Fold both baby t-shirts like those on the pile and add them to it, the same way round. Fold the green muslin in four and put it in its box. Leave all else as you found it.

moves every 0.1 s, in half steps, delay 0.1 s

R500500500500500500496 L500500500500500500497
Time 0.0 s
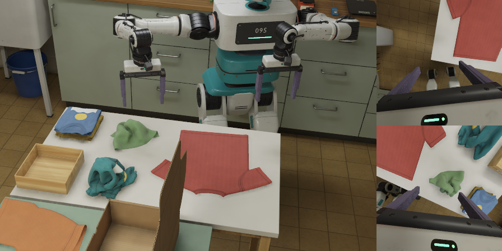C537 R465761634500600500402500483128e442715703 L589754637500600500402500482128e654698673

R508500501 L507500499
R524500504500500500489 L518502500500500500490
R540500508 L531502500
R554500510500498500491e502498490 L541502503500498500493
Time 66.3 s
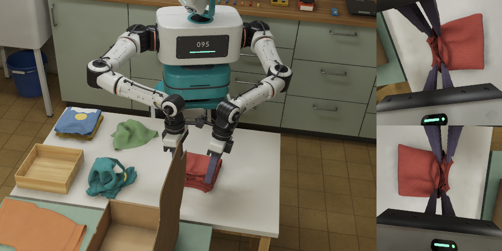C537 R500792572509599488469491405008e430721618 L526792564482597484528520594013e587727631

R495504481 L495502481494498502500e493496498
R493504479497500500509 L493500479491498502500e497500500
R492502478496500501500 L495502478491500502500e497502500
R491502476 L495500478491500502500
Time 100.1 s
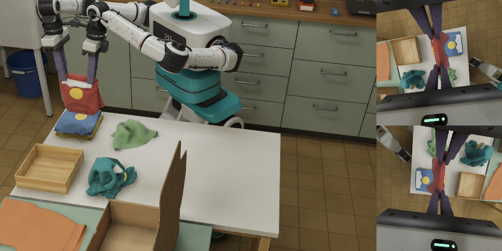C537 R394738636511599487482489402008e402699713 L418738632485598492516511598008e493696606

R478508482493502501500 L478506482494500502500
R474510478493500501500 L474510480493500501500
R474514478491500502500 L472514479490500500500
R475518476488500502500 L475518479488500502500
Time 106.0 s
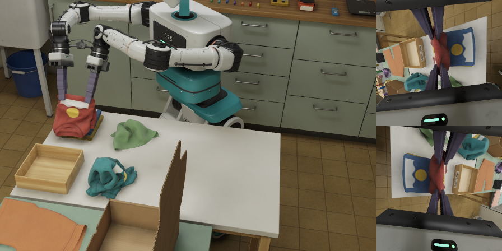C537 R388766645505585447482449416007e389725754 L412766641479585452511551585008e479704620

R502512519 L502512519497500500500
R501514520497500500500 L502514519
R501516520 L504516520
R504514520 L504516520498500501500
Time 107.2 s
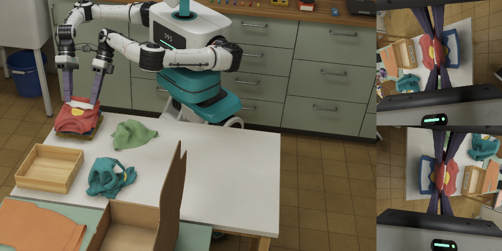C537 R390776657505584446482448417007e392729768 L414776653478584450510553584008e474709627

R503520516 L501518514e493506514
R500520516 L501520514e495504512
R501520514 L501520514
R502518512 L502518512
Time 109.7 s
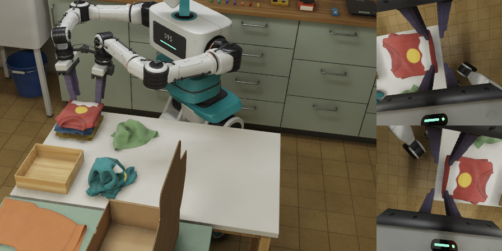C537 R393782676513599493483495402031e389724755 L417782672486599498516504599033e478720618

R502488512 L500488510
R502486506 L501486507
R501482504 L502482506500500500500
R500480503 L501480504
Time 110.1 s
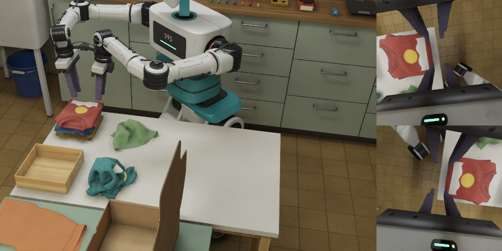C537 R393780678513599497483499402031e389722754 L418780674487599502516500599033e478720617

R500480503 L501480502e498480504
R500480503 L501480502
R501482502e500486497 L500482500
R500486500 L500486500
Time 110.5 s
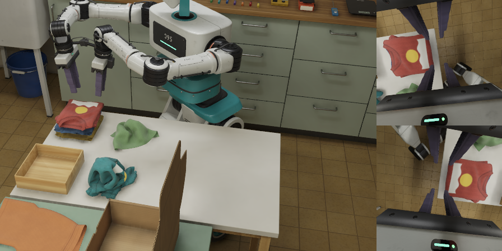C537 R393775679513599497483499402031e389721755 L418775674487599502516500599033e478717618

R500492500 L500492500
R500498500
hold
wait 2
R500496500503502500500 L508494488500498500500
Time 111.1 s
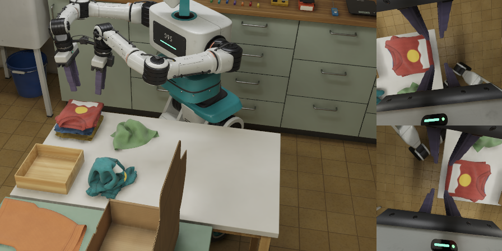C537 R393774679513599497483499402031e389719755 L418774674487599502516500599033e478715618

R500490497503504500500 L519488476502494499500
R502484496501508502500 L531480462502490499500
R503482497501512502500 L537474451500488497497
R503480495503514503500 L541470443502488496500
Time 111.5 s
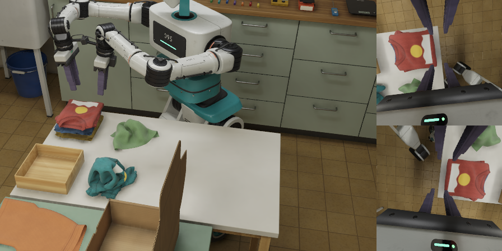C537 R393772678513599498479500402031e389718754 L422771669487599502512499599033e481715613

R502478493503514503500 L543472439501486494500
R503480495503514503500 L542474434501486494500
R503482497504514502500 L542476434502486496500
R503482495504514502500 L541480433500486497500
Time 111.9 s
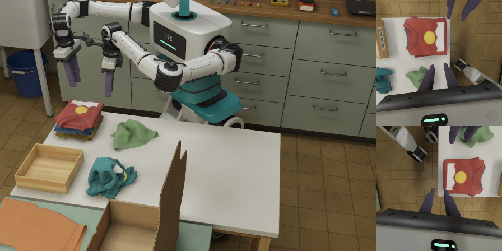C537 R394767677510599498469501405031e389716752 L431765656489599502502498600030e490713603

R504484492501514502500 L538484433500486497500
R502488493501514502500 L535488432500484497500e553490464
R502490496503516503500 L535492430500482497500e553494467
R502490493503518503500 L536494427499482498500e553502470
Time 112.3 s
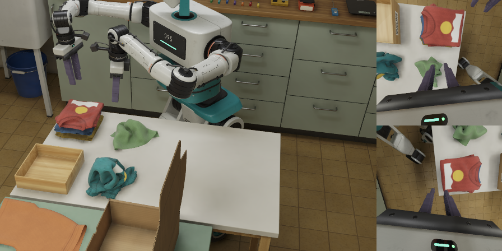C537 R394764676509600499459503409031e389714750 L439761641490600502490497600030e502712593

R502492493501520504500 L537496425497482500500e558502470
R502494493501520504500 L536496424497480500500
R502492493501520502500 L536494424498480501500
R502492493501520502500 L536496421498480501500
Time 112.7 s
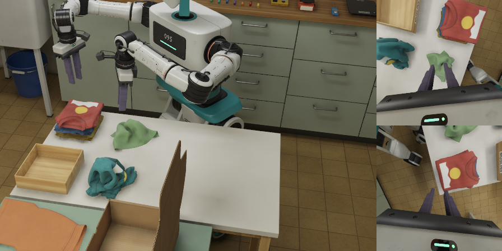C537 R395762674506600499446502416031e390713748 L447760625490600499476498597030e515713586

R502494493503520503500 L535496420497480500500
R502494493501520504500e502486493 L531496421497480500500
R502494493500520503500 L525498420498480501500
R502494493501520502500 L522498420498480501500
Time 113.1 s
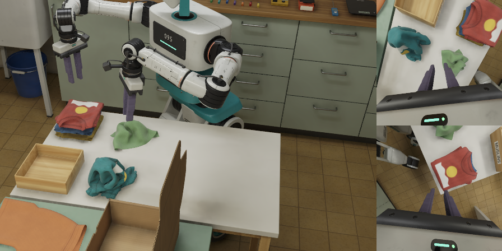C537 R395760673504600500433502425031e390711746 L454759607490599497462499592030e527714582

R502496493503518503500 L518498421497480500500
R502496493503518503500 L511500421497480500500
R502494493500520503500 L503500425498480501500
R504494492500524503500 L497502424498482501500e510494500
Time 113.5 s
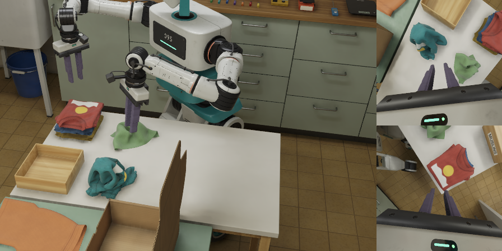C537 R396759671502600500423501436031e390709744 L457759590490599494448499585030e535715581

R504494492501524502500 L490506425498486501500
R502494493500526500500 L487512425497488503500
R505494493500528500500 L486520426495488504500
R506494495500528500500 L487526425495488504500
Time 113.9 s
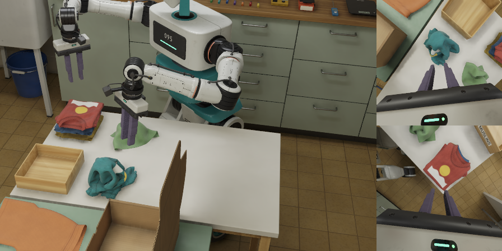C537 R396758670500600500413500451031e391708742 L456760573489599493439499579030e535715581

R505494493500528500500 L486532426497490503500
R505496493500526500500 L484534430497490503500
R503496495500524500500 L484532436497490503500
R503496497500520500500 L489526449497492503500
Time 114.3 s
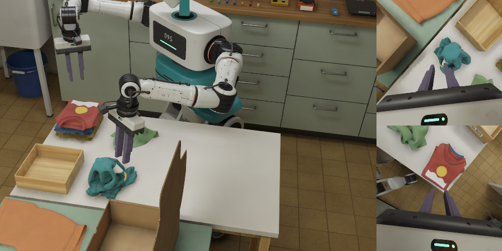C537 R398757668500600500404500471031e391707741 L452767557488599490432499573030e531717581

R503498497500514500500 L491520464497494503500
L495510481
L498504494
R500500500
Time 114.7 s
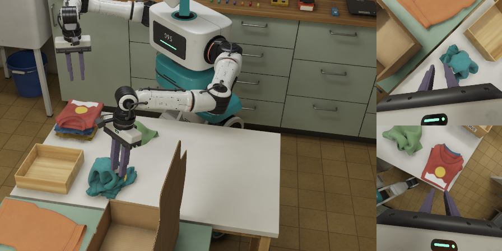C537 R398756668500600500402500482031e391707740 L450771549488599489429499570030e528719582

hold
hold
L497502497500494500500
L494504492500488500500
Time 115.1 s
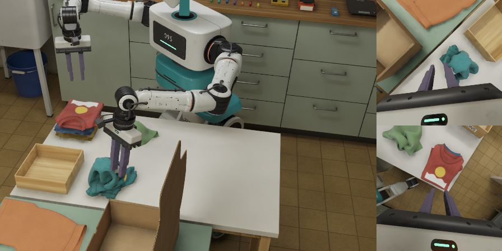C537 R398756668500600500402500481031e391707740 L450771549487599488429499570030e528719581

L490510488503482500500
L490514485503478500500
L489518486503474500500
L488520489503472500500
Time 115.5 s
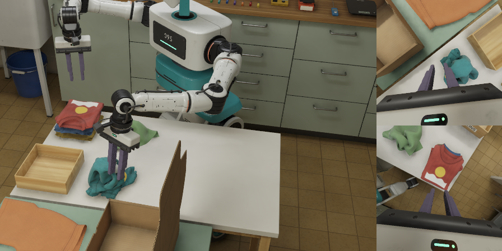C537 R398756668500600500402500481031e391707740 L449773546489599488421498561030e524720582

L490524490503472500500
L491526492503472500500
L491528495502472499500e478504505
L492528499502472499500e478502505
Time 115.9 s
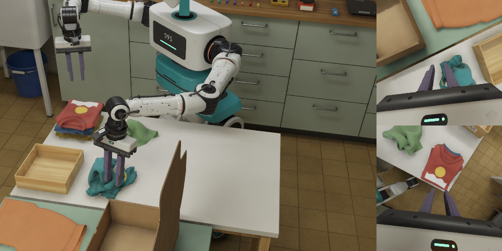C537 R398756668500600500402500481031e391707740 L446778544492599489409497542030e519721584

R500500500 L491532502503472497500
L493536504503472497500
L495538507503474497500
L496540508503476497500
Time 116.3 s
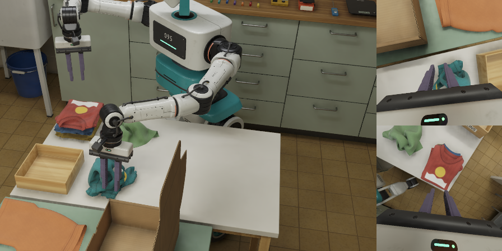C537 R398756668500600500402500481031e391707740 L444785544496599489402498522030e514723586

L499536508502484499500
L499534511502492499500
L499526508
L499520508501498502500
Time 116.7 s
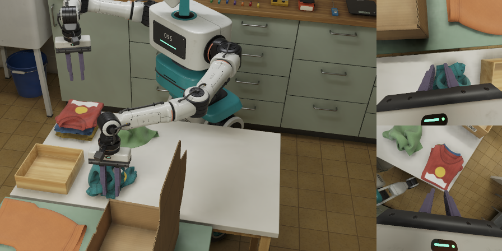C537 R398756668500600500402500481031e391707740 L444794546499600491400500509030e512727587

hold
hold
hold
L500500500
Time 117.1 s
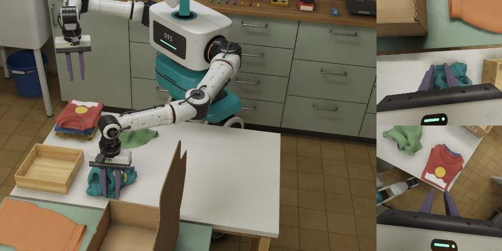C537 R398756668500600500402500481031e391707740 L444796547498600491400499508030e512728587

L500504500
L500508500
L499508498
L499506498
L500504500500500500497
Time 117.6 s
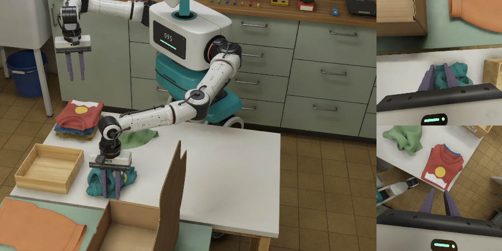C537 R398756668500600500402500481031e391707740 L444797547498600491400499508030e512729587

hold
L500504500
L500504500500500500490
hold
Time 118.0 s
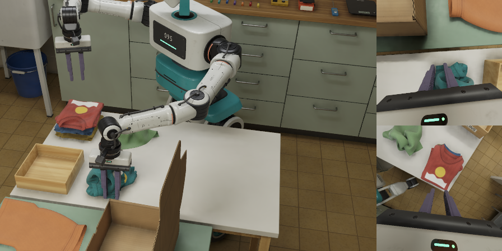C537 R398756668500600500402500481031e391707740 L444798547498600491400499508027e512729587

L502504499500500497497
L500506500
L498506501500500500495
L497506500500500500500
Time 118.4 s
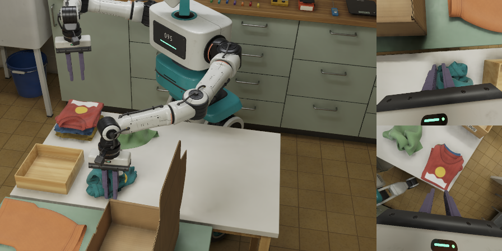C537 R398756668500600500402500481031e391707740 L444798547499600491400499508017e511729588

L497506500500500500497
L497506500
L497508500500500500497
L496508501
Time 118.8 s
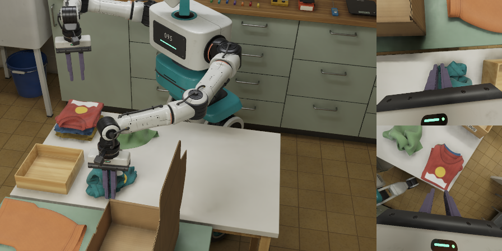C537 R398756668500600500402500481031e391707740 L443798547498600491400499508009e511729588

L496508501
L496508501
L496508501
L494508499
